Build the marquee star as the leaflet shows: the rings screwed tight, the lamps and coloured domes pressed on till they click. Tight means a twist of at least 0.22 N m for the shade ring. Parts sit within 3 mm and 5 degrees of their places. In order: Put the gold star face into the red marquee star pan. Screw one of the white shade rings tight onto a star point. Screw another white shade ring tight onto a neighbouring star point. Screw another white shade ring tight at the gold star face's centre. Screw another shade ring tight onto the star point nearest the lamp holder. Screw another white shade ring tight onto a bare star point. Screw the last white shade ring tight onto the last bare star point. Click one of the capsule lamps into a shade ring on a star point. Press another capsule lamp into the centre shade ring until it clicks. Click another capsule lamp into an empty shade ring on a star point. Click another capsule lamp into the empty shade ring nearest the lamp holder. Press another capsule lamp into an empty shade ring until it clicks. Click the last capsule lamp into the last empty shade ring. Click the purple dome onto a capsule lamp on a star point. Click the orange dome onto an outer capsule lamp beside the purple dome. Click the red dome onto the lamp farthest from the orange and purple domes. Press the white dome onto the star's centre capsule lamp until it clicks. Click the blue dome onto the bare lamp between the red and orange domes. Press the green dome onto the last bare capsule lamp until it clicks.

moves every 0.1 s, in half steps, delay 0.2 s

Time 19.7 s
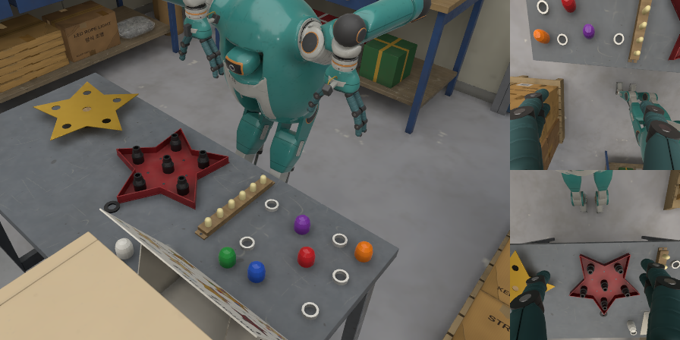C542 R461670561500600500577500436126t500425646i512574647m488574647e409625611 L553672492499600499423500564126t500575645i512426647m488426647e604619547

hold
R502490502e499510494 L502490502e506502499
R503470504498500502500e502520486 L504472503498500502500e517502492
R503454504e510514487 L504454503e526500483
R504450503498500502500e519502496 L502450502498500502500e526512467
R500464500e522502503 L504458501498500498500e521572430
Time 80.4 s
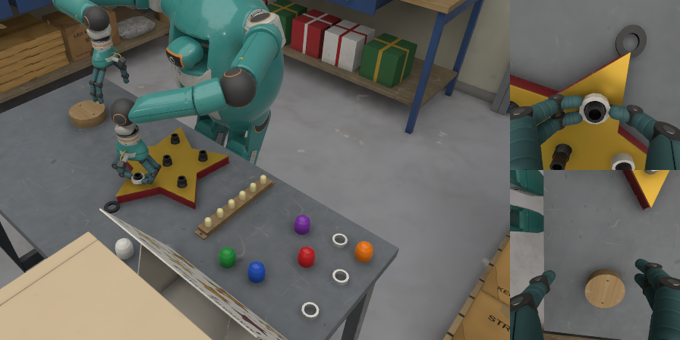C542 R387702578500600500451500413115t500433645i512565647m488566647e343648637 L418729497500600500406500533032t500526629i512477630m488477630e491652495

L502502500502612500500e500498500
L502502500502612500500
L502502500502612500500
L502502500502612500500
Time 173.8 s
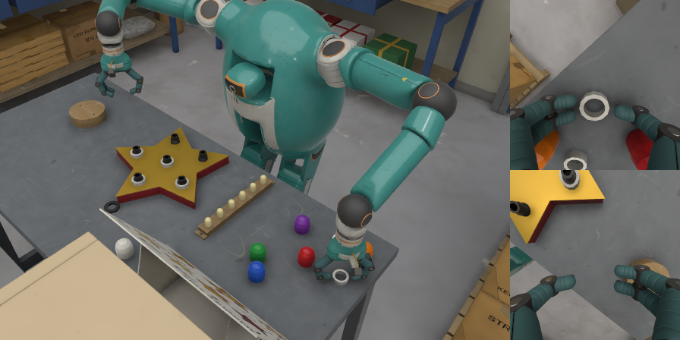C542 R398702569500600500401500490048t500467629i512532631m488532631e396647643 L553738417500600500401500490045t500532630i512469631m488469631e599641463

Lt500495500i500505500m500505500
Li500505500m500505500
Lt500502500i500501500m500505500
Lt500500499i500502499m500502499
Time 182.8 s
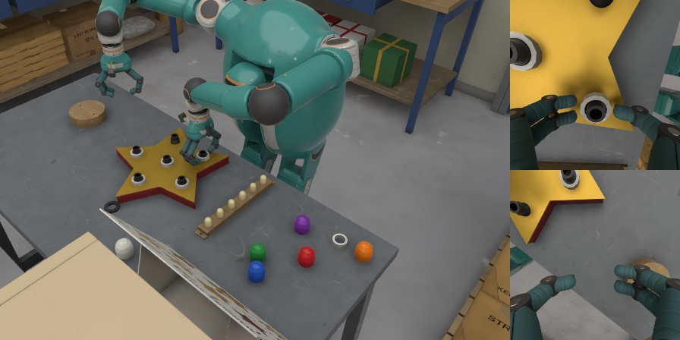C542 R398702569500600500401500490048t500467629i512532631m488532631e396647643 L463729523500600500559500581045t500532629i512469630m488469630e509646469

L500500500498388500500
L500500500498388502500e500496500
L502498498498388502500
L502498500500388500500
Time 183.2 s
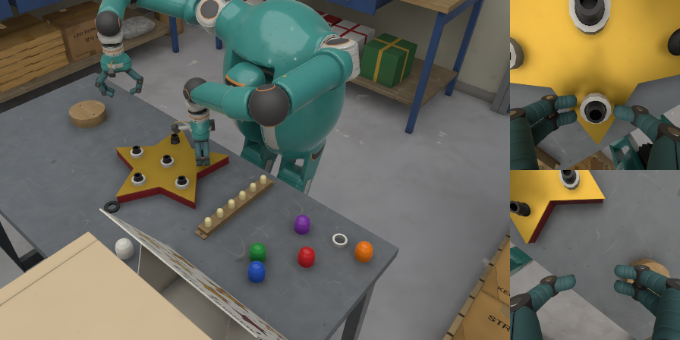C542 R398702569500600500401500490048t500467629i512532631m488532631e396647643 L463729523500600500479500598045t500532629i512469630m488469630e509647469

L500500500500388500500
L500500500498386500500
L500500502498388500500t500498500i500504500m500504500e498498502
L500500502500388500500t500497500i500505500m500505500
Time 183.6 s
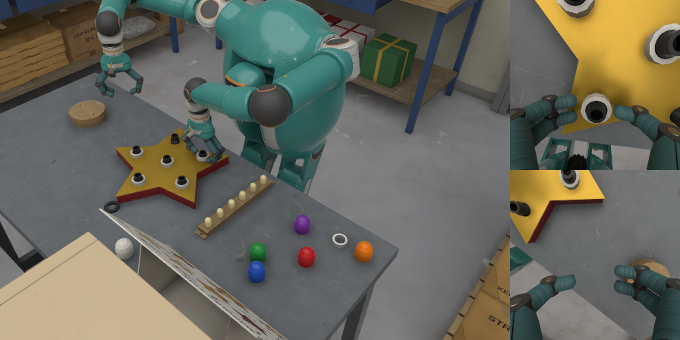C542 R398702569500600500401500490048t500467629i512532631m488532631e396647643 L463729522500600500414500550045t500532629i512469630m488469630e510647468

L500498500500388502500t500493500
L500500500498386500500i500505500m500505500
L500500500498386500500i500505500m500505500
L500500500498386500500t500502500i500505500m500505500e500498502
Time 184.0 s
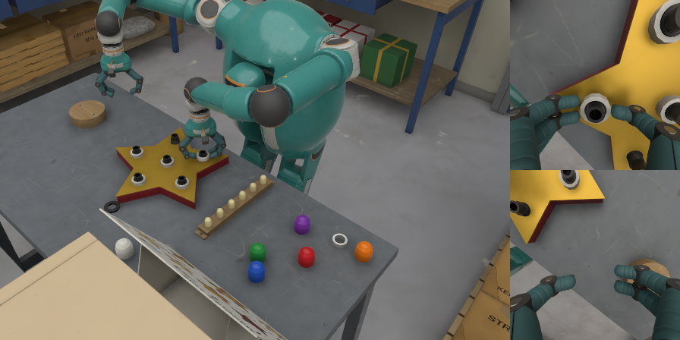C542 R398702569500600500401500490048t500467629i512532631m488532631e396647643 L463729523500600500405500470037t500528629i512474630m488474630e510647468

L502500500500402500500t500502500i500501500m500501500
L500500500500480500500t500497499i500502499m500502499
L500502498500564500500t500492497i500504498m500505498
L500502498502604500500t500490496i500506497m500507497
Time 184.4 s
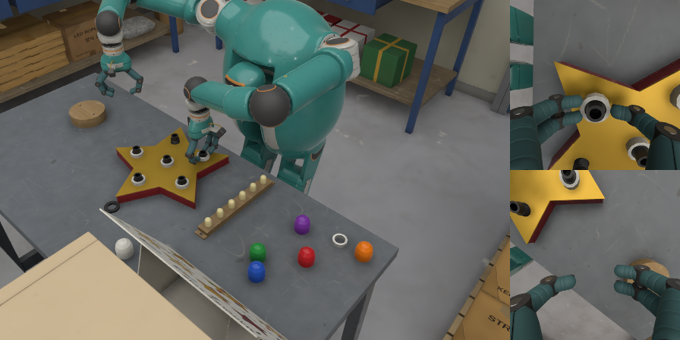C542 R398702569500600500401500490048t500467629i512532631m488532631e396647643 L463729523500600500448500415035t500529630i512477631m488477631e510647469

L500500500502612498500i500506497e500494500
L500500500500612500500t500490496i500508497m500509497
L502500500500614500500
L502500500502614500500i500509497
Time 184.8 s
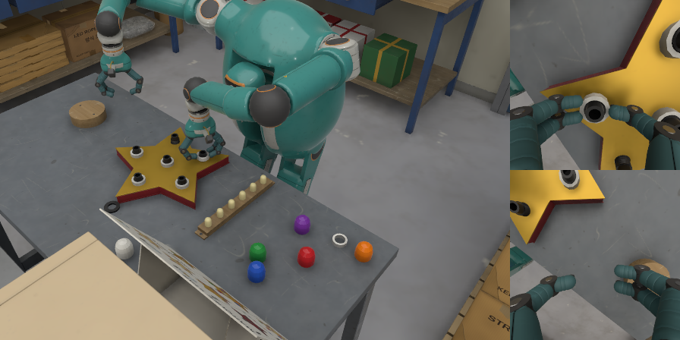C542 R398702569500600500401500490048t500467629i512532631m488532631e396647643 L463729523500600500404500472032t500526629i512477630m488477630e510647468

L502500500502614498500
L502502498502612498500e498494500
L502502498500612500500
L502502498500612500500
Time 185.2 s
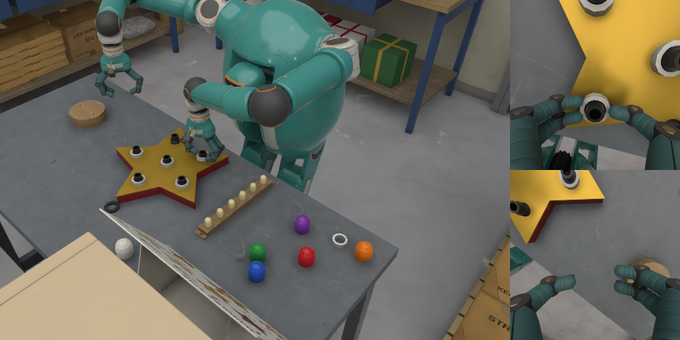C542 R398702569500600500401500490048t500467629i512532631m488532631e396647643 L463729523500600500415500553031t500526629i512477631m488477631e510647468

L502502498500614500500
L502502498500614498500
L502502498500612498500
L502502498502612498500e500494502
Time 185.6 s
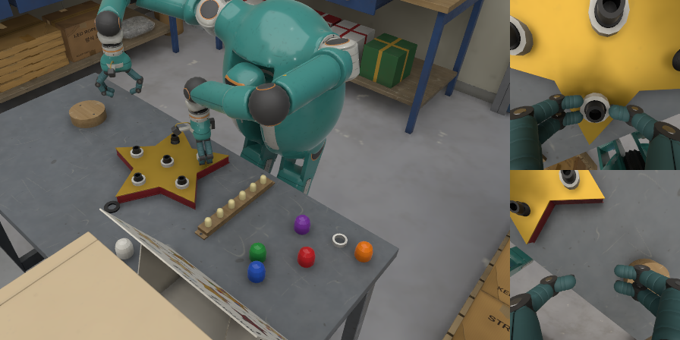C542 R398702569500600500401500490048t500467629i512532631m488532631e396647643 L463729523500600500483500598031t500526629i512477630m488477631e509647468

L502502498502612500500
L502502498500614500500
L502502498500614498500
L502502498500612498500
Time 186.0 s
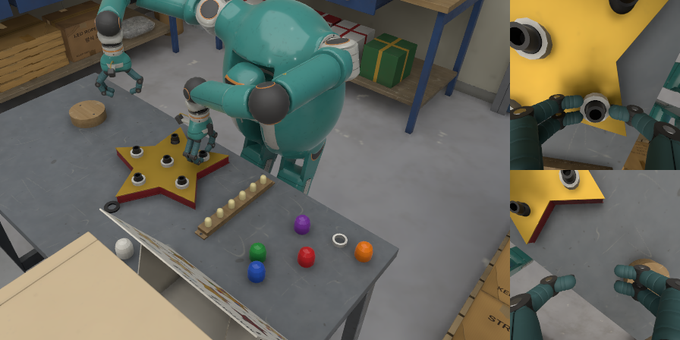C542 R398702569500600500401500490048t500467629i512532631m488532631e396647643 L463729523500600500561500579031t500526629i512477630m488477631e509646469

L502502498502612500500
L502502498502614500500e500496500
L502502498500614498500t500493497i500506498m500506497
L500502498500612498500t500498499i500502499m500502499
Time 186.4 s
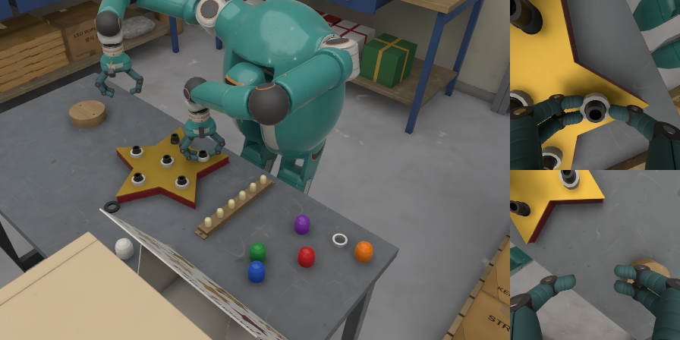C542 R398702569500600500401500490048t500467629i512532631m488532631e396647643 L463729523500600500600500508031t500526629i512477630m488477631e509646469

L500502498500604498500t500501500i500499500m500499500
L500502498500566500500t500502500i500498500m500498500
L500500498500526500500t500504500i500497500m500496500
Lt500505500i500496500m500495500
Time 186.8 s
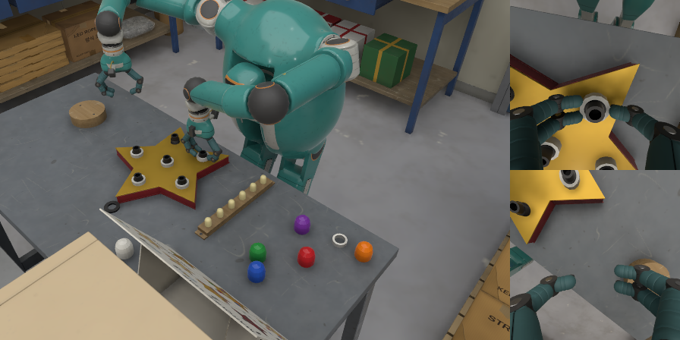C542 R398702569500600500401500490048t500467629i512532631m488532631e396647643 L463729523500600500577500436033t500527629i512476631m488477631e509646469

Li500493500m500493500
Li500495500m500495500
L500500500500494500500
L500500500500458500500m500499500
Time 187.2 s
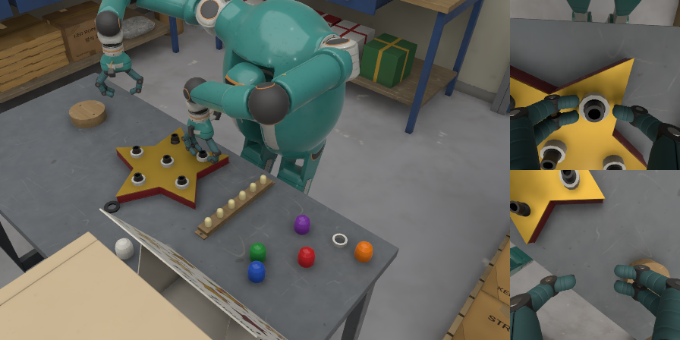C542 R398702569500600500401500490048t500467629i512532631m488532631e396647643 L463729523500600500574500432043t500531629i512471631m488471631e509646469

L500500500500416500500
L500500500498392502500e500496502
L500500500498388502500
L500500500500388500500
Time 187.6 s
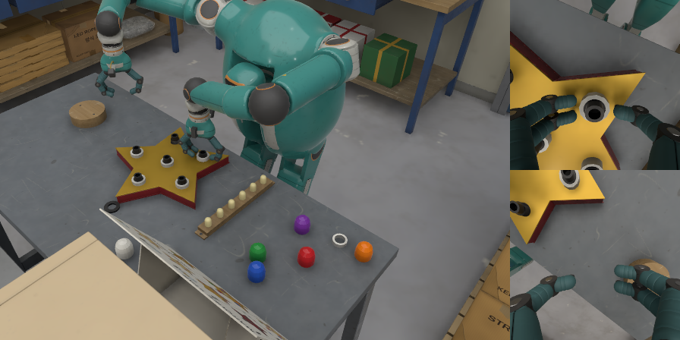C542 R398702569500600500401500490048t500467629i512532631m488532631e396647643 L463729523500600500595500468046t500532629i512469631m488469631e509646469

L500502500500386500500
L500500498498386500500
L500500500498388500500e498496502
L500500500498388502500
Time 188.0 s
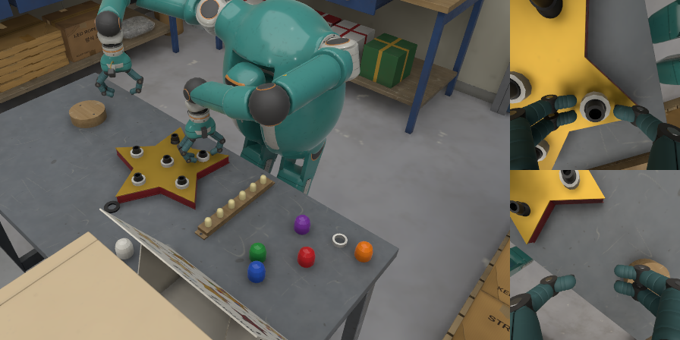C542 R398702569500600500401500490048t500467629i512532631m488532631e396647643 L463729523500600500587500549046t500532629i512469631m488469631e509647469

L500500500498388502500
L500500500500388500500
L500500500500386500500
L500500500498386502500
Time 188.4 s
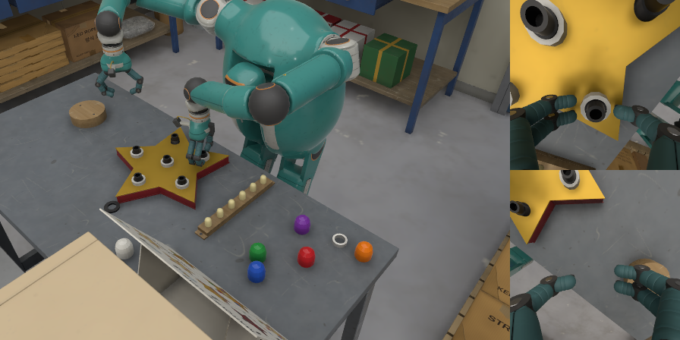C542 R398702569500600500401500490048t500467629i512532631m488532631e396647643 L463729523500600500523500597046t500532629i512469631m488469631e509646469

L500500500498388502500e500496500
L500500500500388500500
L500500500500388500500
L500500500498388500500
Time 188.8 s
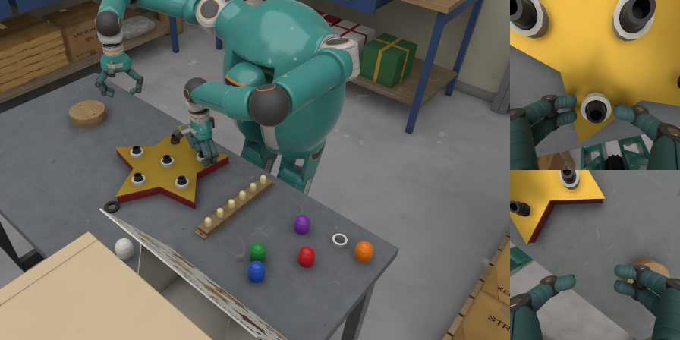C542 R398702569500600500401500490048t500467629i512532631m488532631e396647643 L463729523500600500443500582046t500532629i512469631m488469631e509647468

L500500502498388500500t500495500i500503500m500504500
L500500502500388500500t500493500i500505500m500505500e500498500
L502500500500386502500i500505500m500505500
L500500500498386500500t500498500i500505500m500505500
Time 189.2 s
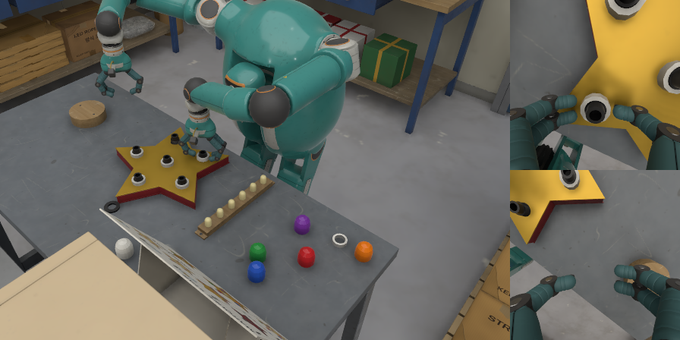C542 R398702569500600500401500490048t500467629i512532631m488532631e396647643 L463729523500600500401500513043t500530629i512470631m488471631e509648468

L500500500498388500500t500502500i500505500m500505500
L502500500498388500500i500505500m500505500
L502500500500398500500i500505500m500501500
L500500500500470500500i500505500
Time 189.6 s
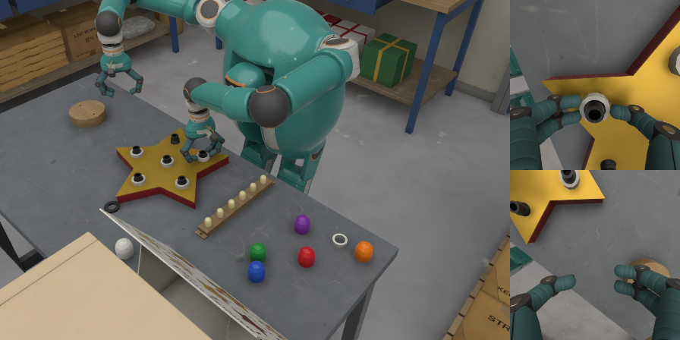C542 R398702569500600500401500490048t500467629i512532631m488532631e396647643 L463729523500600500424500435035t500528630i512476631m488476631e509648468

L498502498500556500500t500497499i500501499m500502499e500494502
L498502498500602500500t500493498i500504498m500506498
L498500498502612500500t500490497i500506497m500508497
L500500500502614500500t500490496i500508496m500509496
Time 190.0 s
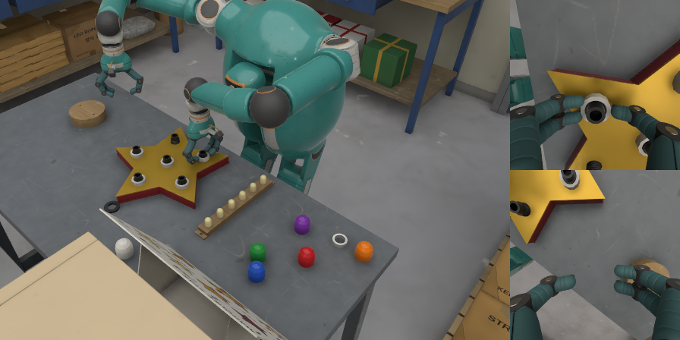C542 R398702569500600500401500490048t500467629i512532631m488532631e396647643 L463729523500600500425500434034t500528629i512478631m488477631e510648468

L500500500502612500500t500490496i500509496m500510496
L500500500500612498500e498492502
L500500500500614498500
L500500500502614500500
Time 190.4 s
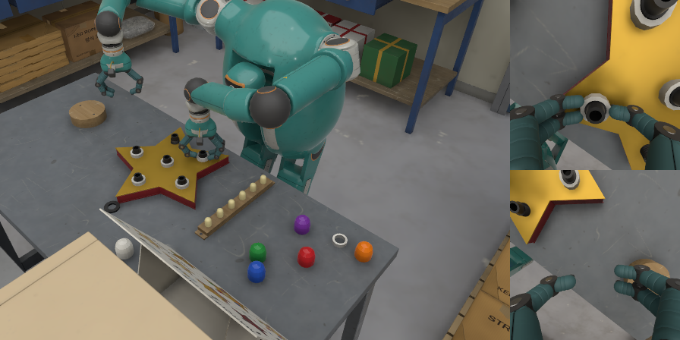C542 R398702569500600500401500490048t500467629i512532631m488532631e396647643 L463729523500600500401500512031t500526629i512478631m488477631e510648468

L500500500502612500500
L502500500500612500500e498494502
L502500500500614498500
L502500500500614498500
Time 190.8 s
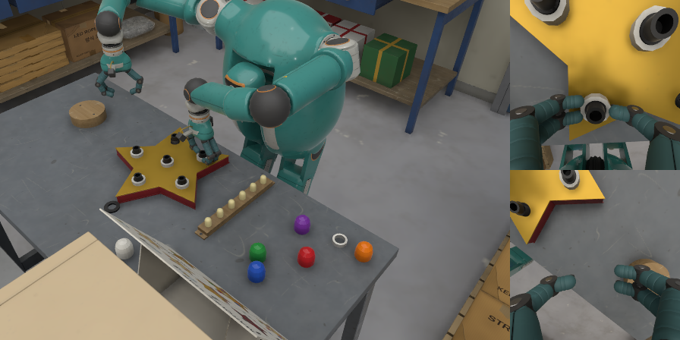C542 R398702569500600500401500490048t500467629i512532631m488532631e396647643 L463729523500600500442500581031t500526629i512478631m488477631e510648468

L502500500500614500500
L502500500502612500500
L502500498502612498500e500494502
L502500498500612498500
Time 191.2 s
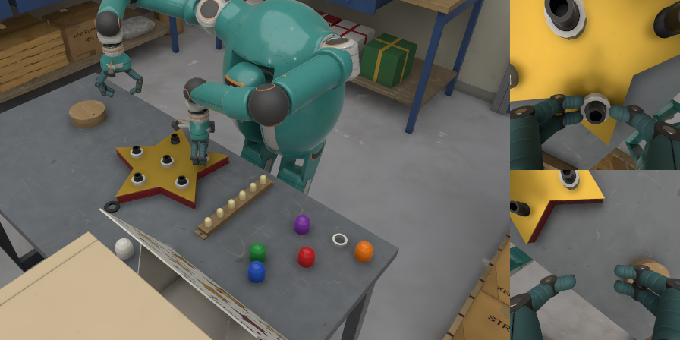C542 R398702569500600500401500490048t500467629i512532631m488532631e396647643 L463729523500600500522500598031t500526629i512478631m488477631e509647469

L502500498500614500500
L502500498500614500500
L502500498500614500500
L502500498500612500500e500494500
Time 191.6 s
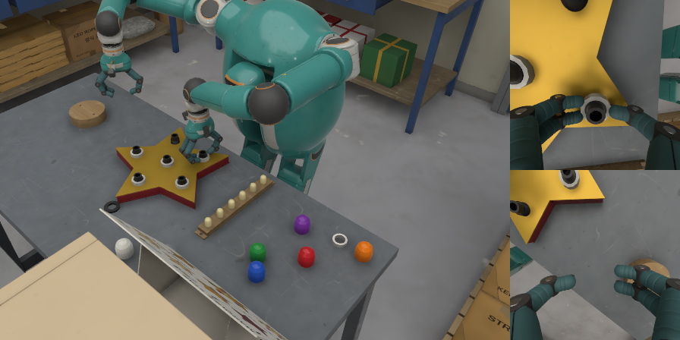C542 R398702569500600500401500490048t500467629i512532631m488532631e396647643 L463729523500600500587500549031t500526629i512478631m488477631e509646469

L503500496502612498500t500492497i500507498m500508497
L503500496500612498500t500497499i500503499m500503499
L503500496500608500500t500501500i500499500m500499500
L501502496500572500500t500502500i500498500m500498500
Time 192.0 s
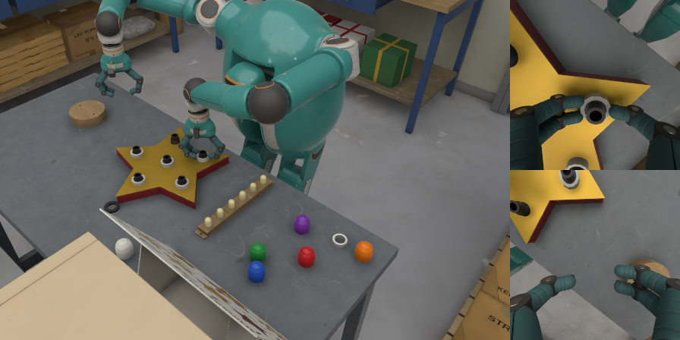C542 R398702569500600500401500490048t500467629i512532631m488532631e396647643 L463729523500600500595500469031t500526629i512478631m488477631e509646469

Lt500504500i500497500m500497500
Lt500505500i500496500m500496500
L500500500500500500500t500505500i500493499m500493499
Lt500502500i500493499m500495499
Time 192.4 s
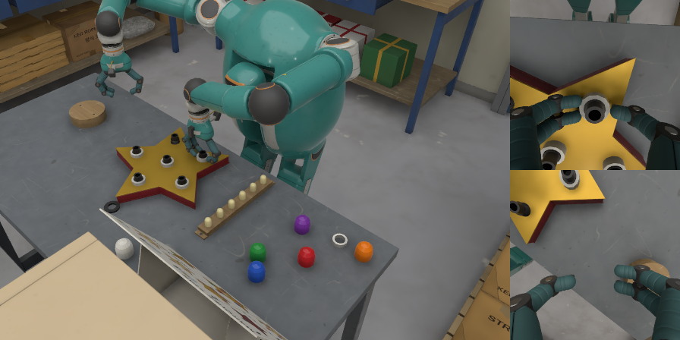C542 R398702569500600500401500490048t500467629i512532631m488532631e396647643 L463730523500600500574500433037t500529629i512475631m488475631e509646469

Li500496499
L500500500500494500500i500499500
L500500500500458500500e500494500
L500500500500416500500
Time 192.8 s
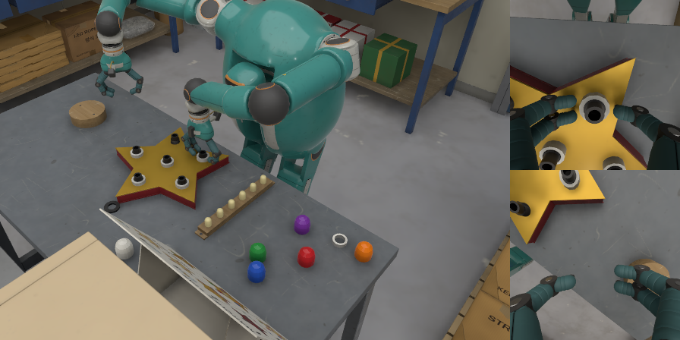C542 R398702569500600500401500490048t500467629i512532631m488532631e396647643 L463730523500600500574500433045t500532629i512469630m488469631e509646469

L500500500498394500500
L500500500498388500500
L500500500500388502500
L500500500500388502500
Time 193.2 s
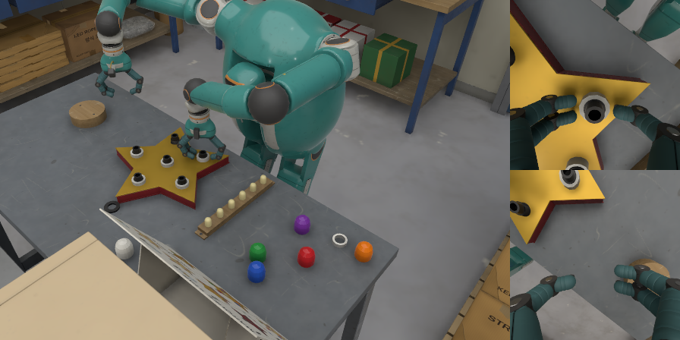C542 R398702569500600500401500490048t500467629i512532631m488532631e396647643 L463730523501600500599499488045t500532629i512469630m488469631e509646469

L500500500498388500500e500496500
L500500500498388500500
L500500500498388500500
L500500500500388500500
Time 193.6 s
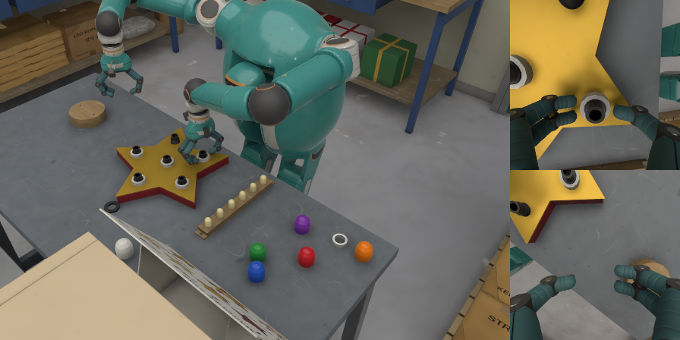C542 R398702569500600500401500490048t500467629i512532631m488532631e396647643 L463730523500600500576500565045t500532629i512469630m488469631e509647469

L500500500500388502500
L500500498498388502500e500498500
L502500500498388500500
L500500500498388500500
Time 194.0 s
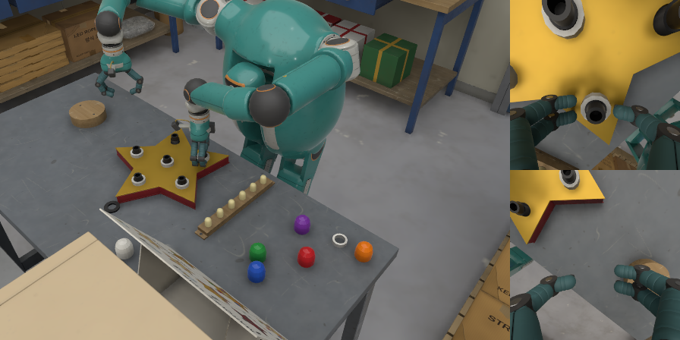C542 R398702569500600500401500490048t500467629i512532631m488532631e396647643 L463730523500600500503500600045t500532629i512469630m488469631e510647469

L500500500500388500500
L500500500500390500500
L502500500498388500500e500498500
L500500502498388500500
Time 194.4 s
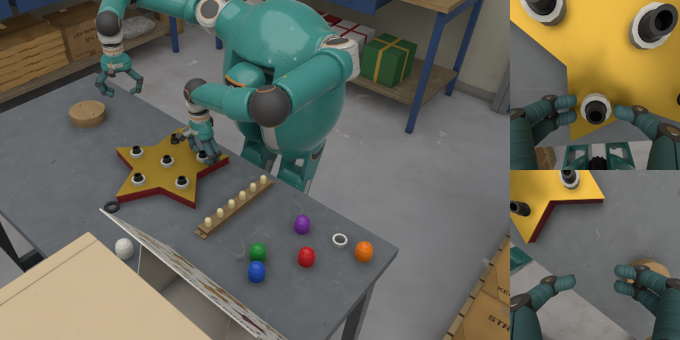C542 R398702569500600500401500490048t500467629i512532631m488532631e396647643 L463730523500600500428500570045t500532629i512469630m488469631e510648468

L500500502498388502500
L500500500498388502500
L500500500500388500500
L500500500500388500500e500500500
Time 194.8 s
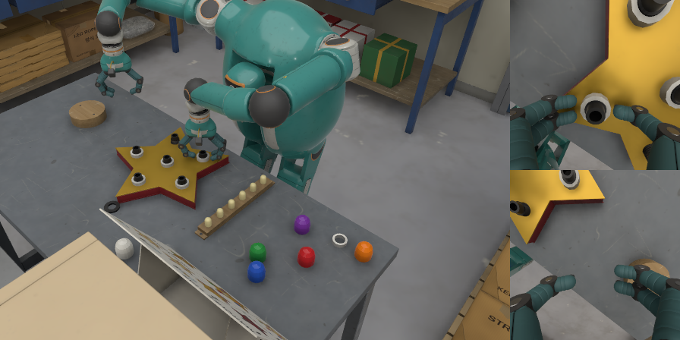C542 R398702569500600500401500490048t500467629i512532631m488532631e396647643 L463730523500600500400500494045t500532629i512469630m488469631e509648468

L500500500498388500500
L500500500498388500500
L500500500500388502500
L500500500500388502500t500495500i500503500m500503500
